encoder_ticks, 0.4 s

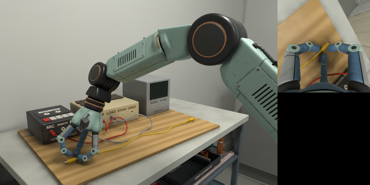R joints -14 29 75 27 61 -22, 546 251 905, -1 45 -89, 91 36 18, 23, tips 0 -19 132, 17 10 132, -17 10 133. Torso joints 136. Base. Camera -69 505 1256, 76 -61 -24, -63 -78 0
1885,2378,2900,2351,2744,1794,23,0,-19,132,17,10,132,-17,10,133,136,0,0,2048

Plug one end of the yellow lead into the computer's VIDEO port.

1884,2385,2908,2355,2730,1787,22,0,-19,132,17,10,132,-16,9,133,136,0,0,2048
